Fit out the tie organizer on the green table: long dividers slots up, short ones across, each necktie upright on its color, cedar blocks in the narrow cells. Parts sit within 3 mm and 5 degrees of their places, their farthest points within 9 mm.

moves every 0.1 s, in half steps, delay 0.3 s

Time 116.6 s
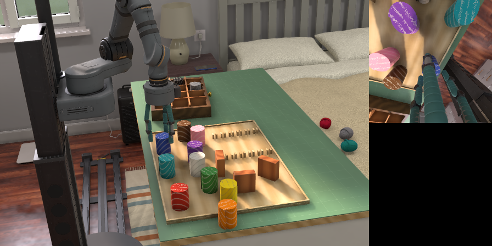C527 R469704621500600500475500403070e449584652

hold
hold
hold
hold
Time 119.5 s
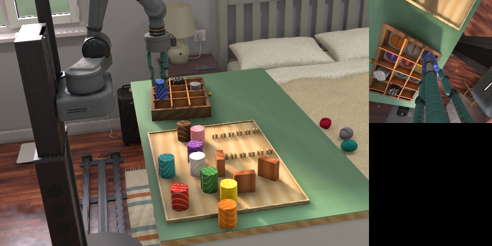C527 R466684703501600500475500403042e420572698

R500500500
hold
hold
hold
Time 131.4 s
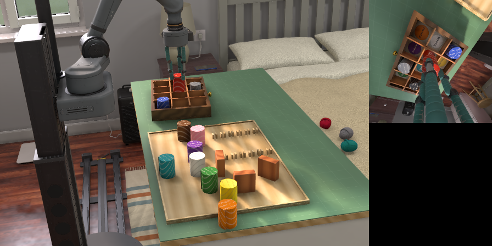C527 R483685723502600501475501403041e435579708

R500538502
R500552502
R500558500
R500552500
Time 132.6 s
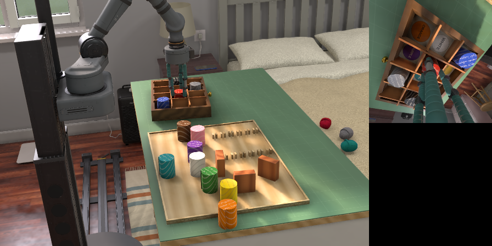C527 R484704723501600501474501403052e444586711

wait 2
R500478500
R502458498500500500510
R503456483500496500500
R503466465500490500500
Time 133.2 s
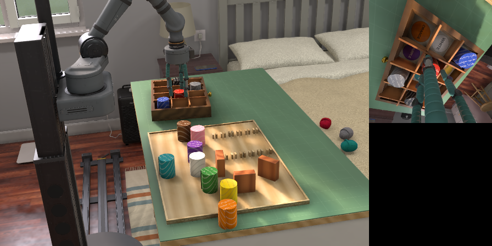C527 R483703723501600501475501403059e443585710

R505478438500484500500
R506486415500480500500
R506492403498476502500
R505496399498474502500
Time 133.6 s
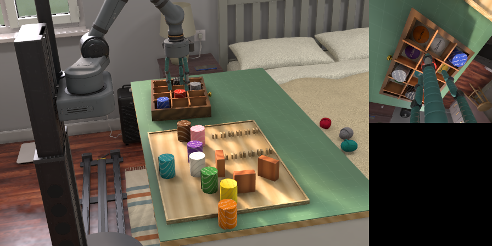C527 R484694718502600501480502402069e440580705

R507498398498474500500
R507498398498474500500e509500457
R505500399498474502500
R505500401498474500500
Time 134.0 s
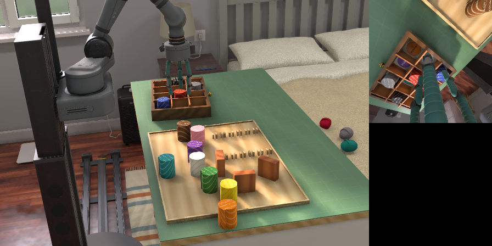C527 R485693696501600501498501400069e442578694

R507502398498474500500
R507504398498474500500
R508504402498474500500
R506506407498476500500
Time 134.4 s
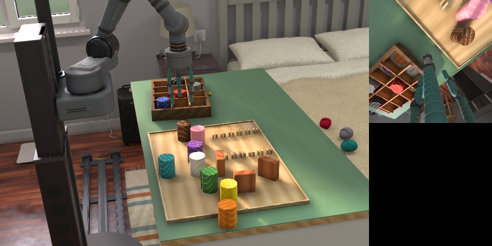C527 R486693674501600501518501402069e445578684

R505508419498478500500
R505510436500482500500
R503514458500490500500
R501516477498496500500
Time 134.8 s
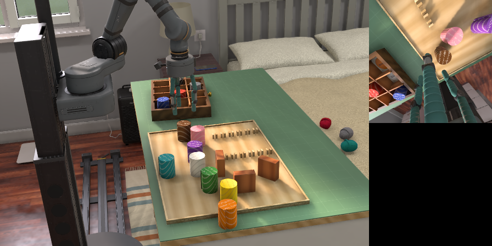C527 R488694652500600501536500407069e451579672

R500510492
hold
hold
hold
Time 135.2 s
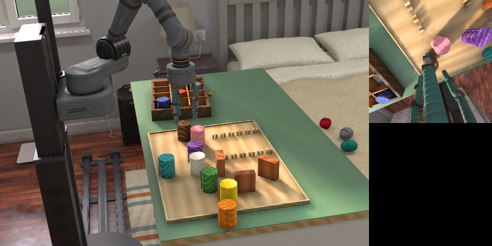C527 R488697644500600500543500409069e454581668

hold
R500516500
R500532502
R500536502
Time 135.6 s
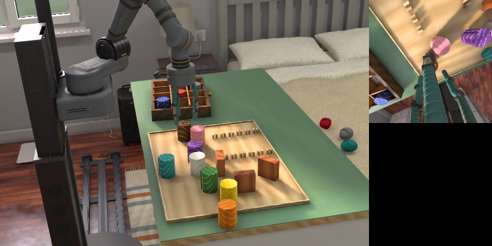C527 R488697644500600500542500409069e454581668

R500528500
R498514500
R500504500
hold
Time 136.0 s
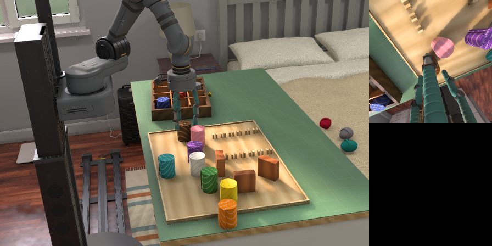C527 R488704644500600500542500409069e457584666

R500500500500498500473
hold
hold
hold
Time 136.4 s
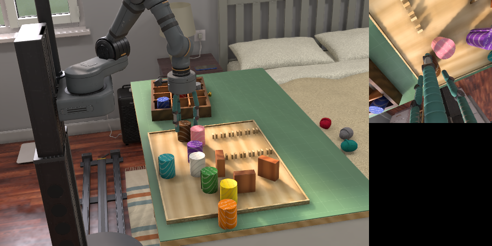C527 R488704644500600500543500410068e458584666

hold
hold
R500500500500500500497
hold
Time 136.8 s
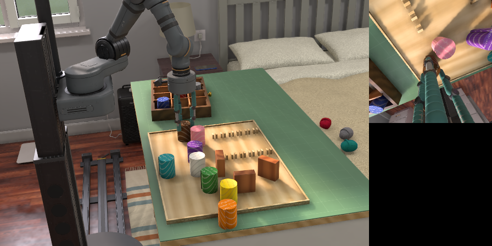C527 R488704644500600500543500410043e458584666

R500500500500500500490
R500500500500500500505
R500500500500500500505
hold
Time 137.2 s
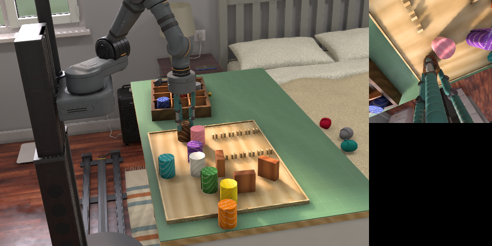C527 R488704644500600500543500410037e458584666

hold
R500500500500500500497
hold
hold
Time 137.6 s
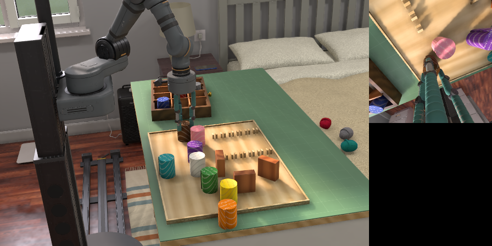C527 R488704644500600500543500410042e458584666

hold
R500476500
R499450506
R494436528
R485436554
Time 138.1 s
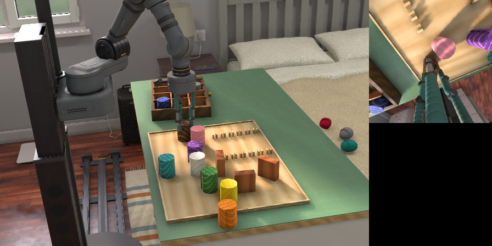C527 R488704644500600500543500410040e457583666

R480448578
R475460593
R472472600
R473478602
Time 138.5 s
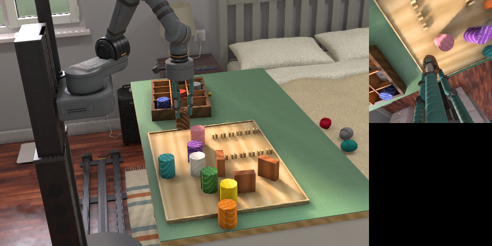C527 R486690652501600500543500410040e446576677

R473482602502500500500
R473486602
R473490604
R475490604
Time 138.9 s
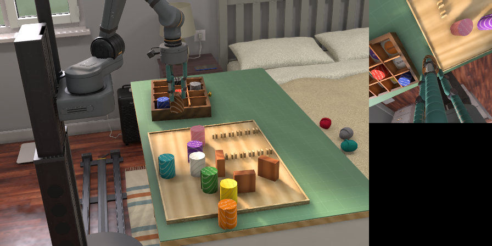C527 R480684675501600500543499410040e434573689

R475492604
R473496604
R473498604502500500500
R475498602e477510538
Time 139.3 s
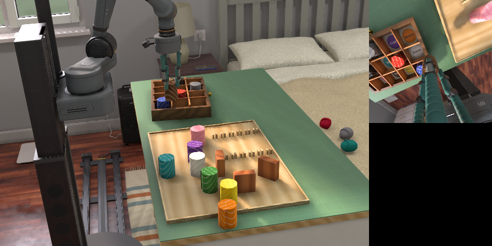C527 R475682698501600500543500410040e426573698

R475500602
R474504598
R479508584
R484510569502500500500
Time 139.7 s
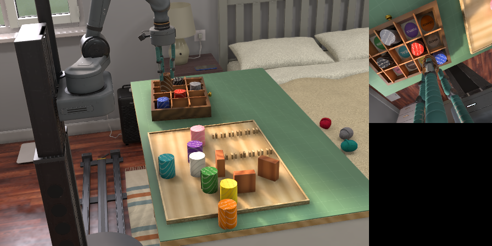C527 R469681721501600500543500410040e422574706

R489514545
R495516524
R499512506
hold
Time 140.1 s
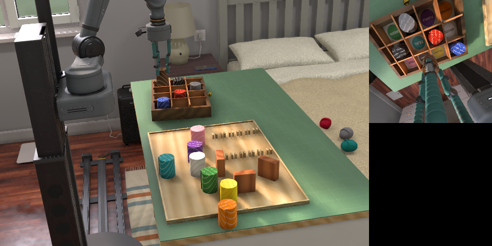C527 R464683738501600500543500410040e422577713

R500500498
hold
hold
hold
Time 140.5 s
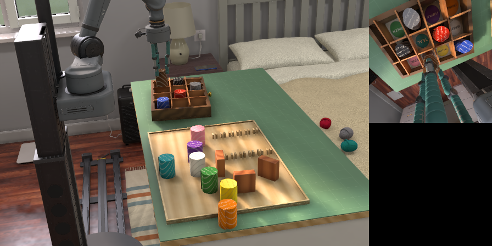C527 R464685740501600501543500410040e422577714

R500518502
R499538504
R498554502
R498558500
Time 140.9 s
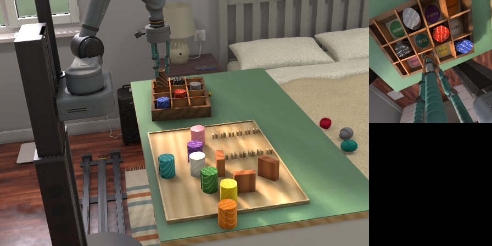C527 R464685740501600501543501410040e423578714

R500552500
R500542500
R500532500
R500520500500500500520
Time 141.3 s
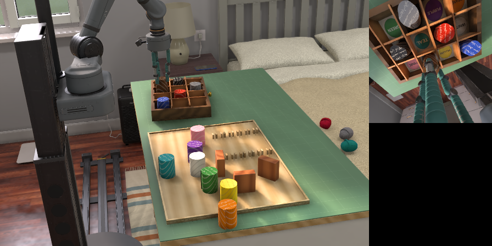C527 R464697741501600501543500410040e428582718

R500510500
hold
hold
hold
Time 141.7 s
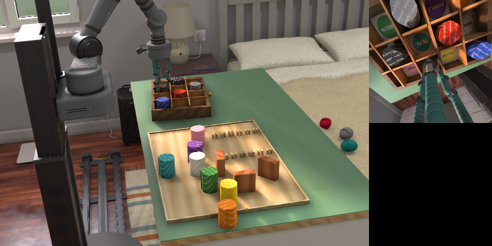C527 R464704741501600501543500410043e431584720

hold
hold
hold
R500478500
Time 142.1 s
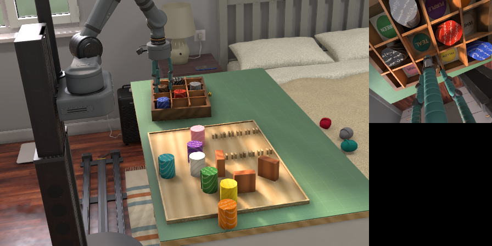C527 R464704741501600501543500410060e431584720

R502456498500500500510
R506456482
R510468461
R516482433
R522490411
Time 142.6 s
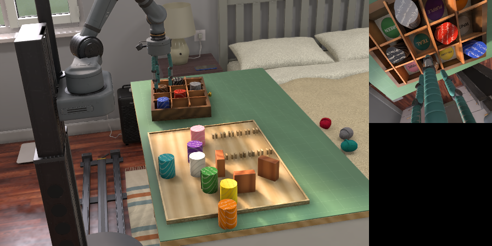C527 R464697739501600501543500410066e428581717

R526492400
R525494398
R525496398
R525498398e514496458
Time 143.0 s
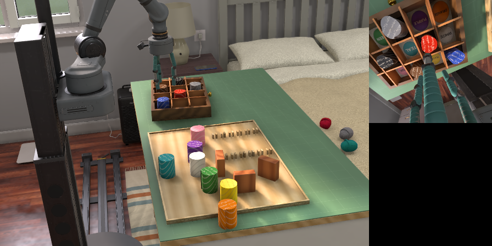C527 R469694721501600501543501410070e429577707

R525498398
R523498399
R527500398
R527500398
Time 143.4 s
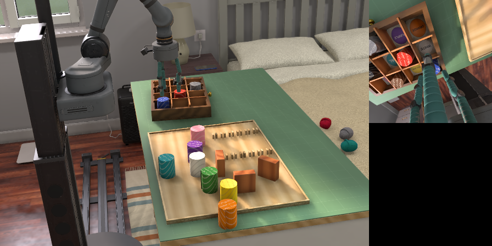C527 R474693699501600501543501410070e433576697

R525500398
R525500398
R527500398
R527500398
